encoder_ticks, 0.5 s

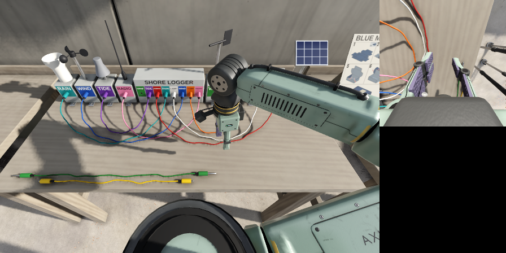R joints 84 107 -80 133 103 -90 135, 560 -116 106, 2 -13 -99, -100 -8 -1, 44. Torso joints 619. Base. Head 0 50. Camera 233 0 563, 64 0 -77, 0 -100 0
3002,3264,1134,3560,3225,1020,3587,44,619,0,0,2048,2047,2621

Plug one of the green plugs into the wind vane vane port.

3000,3263,1131,3556,3225,1019,3585,44,619,-48,49,2046,2047,2621
